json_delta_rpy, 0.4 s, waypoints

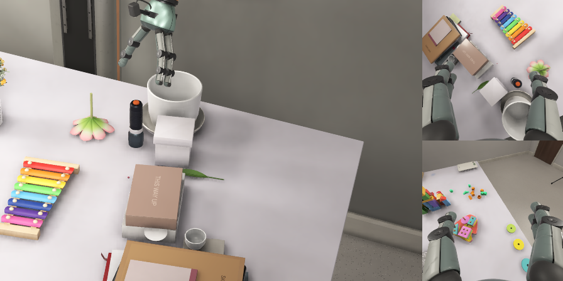R 380 -348 288, 82 -30 -50, -34 -94 0, 126, tips 0 -75 146, 12 74 147, -12 74 147. L 426 400 260, 51 -9 -85, -51 -83 -22, 126, tips 0 75 145, 12 -74 147, -12 -74 147. Camera 1601 858 1096, -75 -19 -63, -30 95 7

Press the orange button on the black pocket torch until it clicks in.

{"right": {"position": {"x": -1.0, "y": 0.1, "z": 0.4}}, "left": {"position": {"x": 6.4, "y": -9.5, "z": 13.9}, "rotation": {"roll": 0.0, "pitch": 1.2, "yaw": 0.0}, "thumb": {"thumb_x": 0.0, "thumb_y": -0.3, "thumb_z": 0.1}}}
